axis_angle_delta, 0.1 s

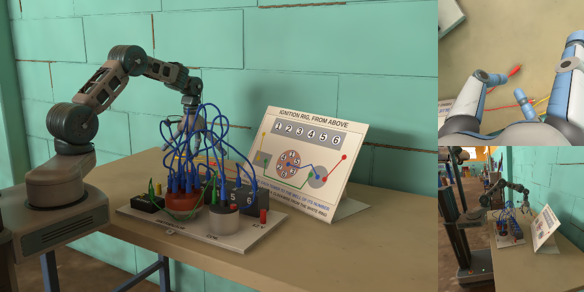R 666 86 65, 0 0 -100, 93 36 0, 25, tips 0 -22 157, 124 0 138, 0 22 157, -124 0 138. Base. Camera -455 -994 529, 73 62 -27, 64 -77 -2

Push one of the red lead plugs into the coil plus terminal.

position: -0.2 0.9 -2.6; gripper: 2.6; index: 0.0 0.0 0.0; middle: 0.0 0.0 0.0; ring: 0.0 0.0 0.0
base: 0.0 0.0 0.0
